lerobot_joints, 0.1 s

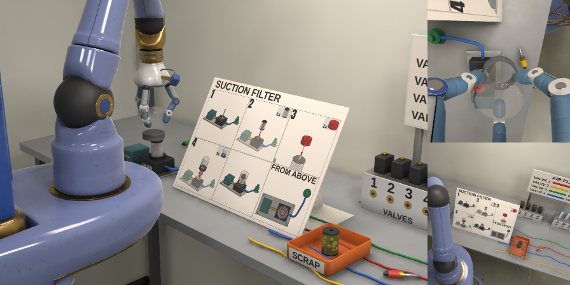R joints -15 23 24 113 -12 47 -106, 395 235 986, -1 0 -100, -88 48 1, 46, tips 0 -30 146, 27 17 146, -26 16 146. Torso joints 576. Base. Camera -554 -1049 1448, 64 71 -31, 74 -67 -1
{"j1.pos": -14.7, "j2.pos": 22.5, "j3.pos": 24.1, "j4.pos": 113.3, "j5.pos": -12.1, "j6.pos": 47.2, "j7.pos": -105.8, "grip.pos": 32, "thumb_x.pos": 0.0, "thumb_y.pos": -30.3, "thumb_z.pos": 145.9, "index_x.pos": 27.5, "index_y.pos": 16.9, "index_z.pos": 145.9, "middle_x.pos": -26.2, "middle_y.pos": 16.1, "middle_z.pos": 145.9, "t1.pos": 575.5, "forward.pos": 0.0, "left.pos": 0.0, "turn_left.pos": 0.0}

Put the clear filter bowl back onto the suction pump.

{"j1.pos": -12.5, "j2.pos": 25.7, "j3.pos": 29.0, "j4.pos": 106.8, "j5.pos": -15.6, "j6.pos": 52.0, "j7.pos": -130.4, "grip.pos": 22, "thumb_x.pos": 0.0, "thumb_y.pos": -0.4, "thumb_z.pos": 131.0, "index_x.pos": -9.6, "index_y.pos": -6.1, "index_z.pos": 121.9, "middle_x.pos": 10.3, "middle_y.pos": -6.0, "middle_z.pos": 121.4, "t1.pos": 576.3, "forward.pos": 0.1, "left.pos": 0.2, "turn_left.pos": 0.0}
